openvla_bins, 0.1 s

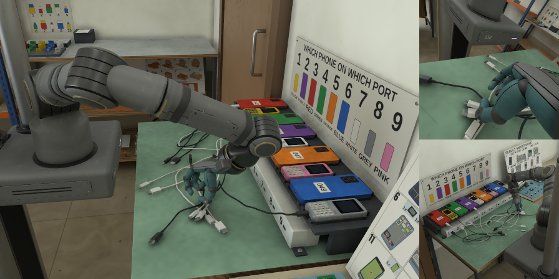R -32 131 747, -29 93 21, -66 -36 66, 11, tips 14 23 90, 15 55 91, 5 37 62. Base. Camera 502, 1 -89 -46

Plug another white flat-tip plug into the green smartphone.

126 131 126 126 124 124 37 128 128 128 128 128 128 128 128 128 128 128 128
